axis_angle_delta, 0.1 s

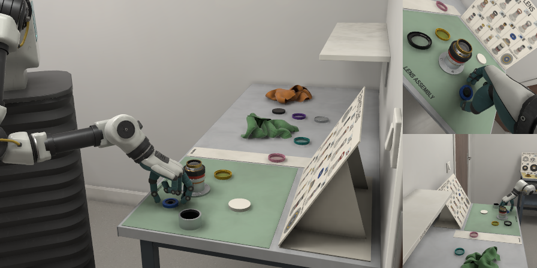R 363 -381 21, 1 0 -100, 96 -29 1, 52, tips 15 13 124, 24 80 125, 6 80 125, -10 40 66, -21 39 60. Base. Camera 159 -1483 604, 24 91 -34, 96 -27 -3

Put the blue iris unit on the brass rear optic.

position: -0.1 0.1 -0.8; rotation: 0.13 0.97 -0.21 0.3; thumb: 0.0 0.0 0.0; index: 0.0 0.1 0.0; middle: 0.0 0.0 0.0; ring: 0.0 0.0 -0.1; little: 0.0 0.0 0.0
base: 0.0 0.0 0.0
